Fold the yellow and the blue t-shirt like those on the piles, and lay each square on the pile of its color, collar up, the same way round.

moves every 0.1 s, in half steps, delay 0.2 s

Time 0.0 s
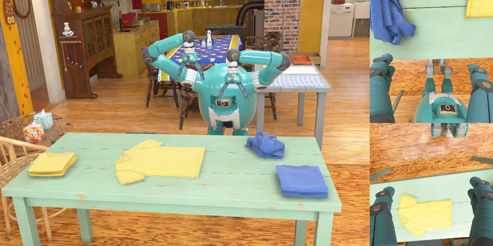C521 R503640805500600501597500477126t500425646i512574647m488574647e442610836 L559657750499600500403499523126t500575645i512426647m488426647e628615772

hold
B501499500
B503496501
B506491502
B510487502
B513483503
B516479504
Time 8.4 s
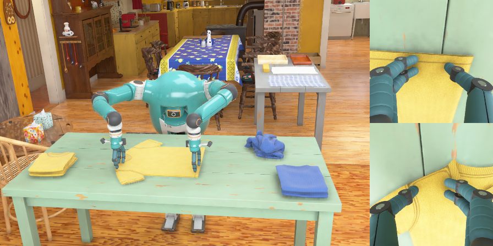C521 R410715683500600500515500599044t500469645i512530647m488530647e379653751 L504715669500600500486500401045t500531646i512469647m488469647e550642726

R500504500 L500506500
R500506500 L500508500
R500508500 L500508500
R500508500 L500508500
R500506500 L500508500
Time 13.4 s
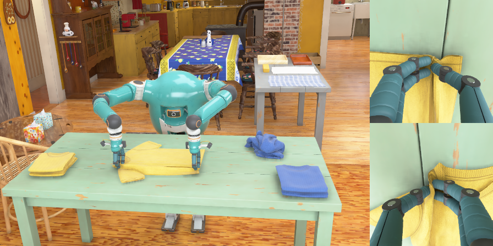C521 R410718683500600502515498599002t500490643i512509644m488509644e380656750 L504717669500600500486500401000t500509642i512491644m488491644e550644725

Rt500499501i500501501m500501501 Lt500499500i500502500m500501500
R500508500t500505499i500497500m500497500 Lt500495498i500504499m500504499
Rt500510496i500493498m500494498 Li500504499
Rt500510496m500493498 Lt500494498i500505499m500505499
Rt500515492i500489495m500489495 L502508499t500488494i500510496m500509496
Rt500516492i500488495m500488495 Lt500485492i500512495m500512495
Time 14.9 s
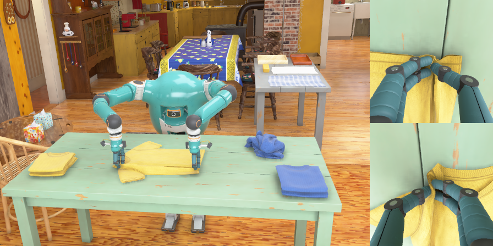C521 R410718683501600502515498599000t500492643i512508644m488508644e380656750 L504717669500600500485500401000t500507642i512493645m488493644e550644725

R499482498496500501500 L502484499497500500500t500484492
R497470500496498501500 L500472500496500501500i500513494
R498460501494498502500m500487494 L500462500494500502500
R500454500491500501500 L502454499493500500500
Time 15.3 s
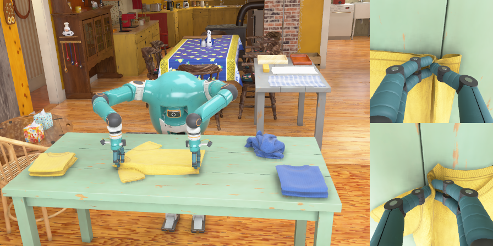C521 R410716683500600500515500599000t500493643i512508644m488508645e379655751 L504714669500600499485499401000t500506642i512494644m488495644e551642726

R500446497491500501500 L503448498491500501500i500514494
R500442497490500503500 L505444497488500501500t500485491m500513494
R502440496487500502500 L505442494487500502500
R504440495487500502500e494466512 L505442494487500502500t500484491
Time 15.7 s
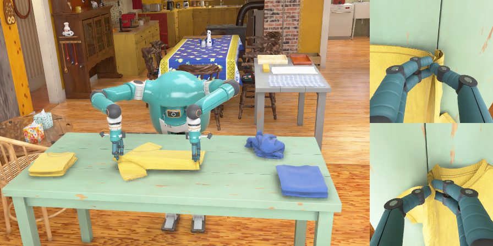C521 R410705682499600494514506599000t500493643i512508644m488508645e377650753 L504704668499600492485492401000t500505642i512494645m488495644e554637728

R506440491487500502500e499468508 L509442491487500502500
R506442491487500502500e499472508 L510442490487500502500
R509442491487500502500 L509442489487500502500
R510440490485500503500 L509444489487500502500
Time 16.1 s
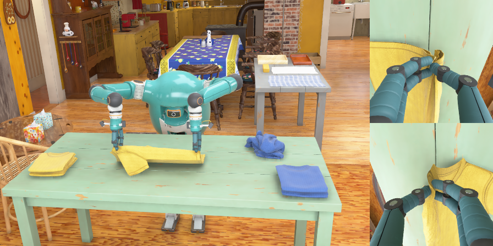C521 R411691681497599483514517597000t500493643i512508644m488508645e376643755 L506691667498598482486482403000t500506643i512494645m488495644e558631731

R509442489485500503500 L511444487487500502500i500514493
R510442486487500502500 L510444486487500502500
R510444486487500502500 L510444486487500502500
R508444487487500502500i500487494 L510444486487500502500e508478514
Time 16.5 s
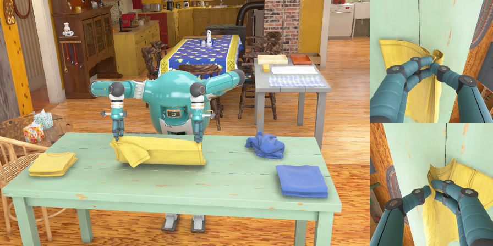C521 R413678678496596472514528595000t500493643i512508644m488508645e376638756 L508678664496596472486471405000t500506643i512494645m488495644e561625734

R507442485487500502500 L508444484485500503500e505476514
R507444485487500502500 L506446484487500502500
R507444483487500502500e514474502 L507446483487500502500
R506446481487500502500e513472505 L506446481487500502500
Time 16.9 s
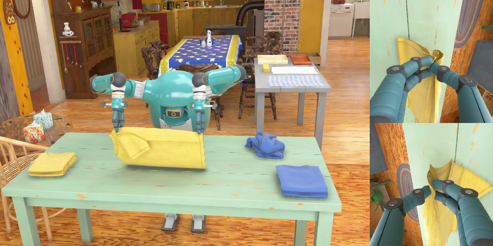C521 R415665674494593463513538592000t500493643i512508644m488508645e379633756 L510665660494592462486461409000t500505642i512494645m488495644e563621737

R506446481487500502500 L507446478487500502500
R504446478485500503500 L505446477487500502500
R504446475485500503500 L504448475487500502500
R504446475487500502500 L504448475487500502500
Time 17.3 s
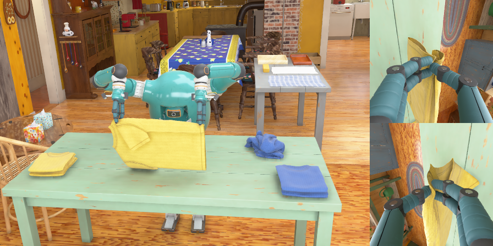C521 R416653670493588454513547587000t500493643i512508644m488508645e382627756 L511653656493588453487452413000t500505642i512494645m488495644e562618739

R506446474487500502500 L503448473487500502500
R505448472487500502500 L505448472487500502500
R503452473487500502500 L505454472488500501500
R503458476488500501500 L503460476488500501500
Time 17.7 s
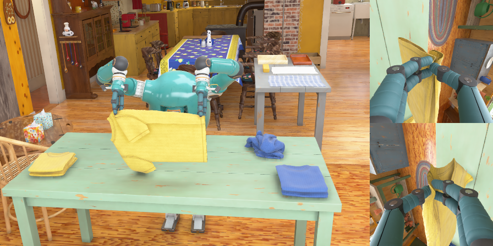C521 R417641664492583445512556582000t500493643i512508644m488508645e387623755 L512641650491583445488444418000t500505642i512494645m488495644e560616739

R502466479491500501500 L502464479491500501500
R503472483494500502500 L503470483493500500500
R501478487494500502500 L501480487493500500500
R501486492 L501486492
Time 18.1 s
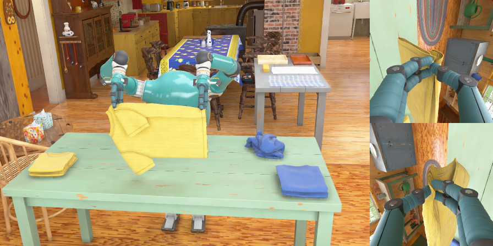C521 R418632658491579439511562578000t500493643i512508644m488508645e394621754 L513632644491579439488438422000t500505642i512494645m488495644e556614739

R499492496497500500500
L500498497
hold
hold
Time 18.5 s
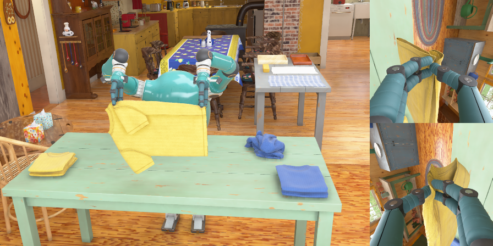C521 R418629657491577437511564576000t500493643i512508644m488508645e396619754 L513630643490577437488436424000t500505642i512494645m488495644e554614739

hold
hold
hold
hold
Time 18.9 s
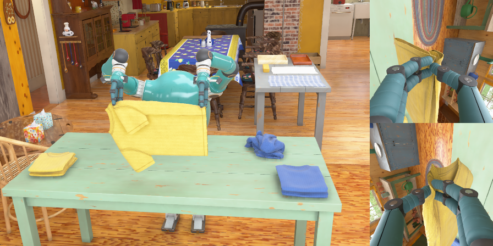C521 R418629657491577437511564576000t500493643i512508644m488508645e396619754 L513630642491577437488436424000t500505642i512494645m488495644e554614739

hold
hold
hold
hold
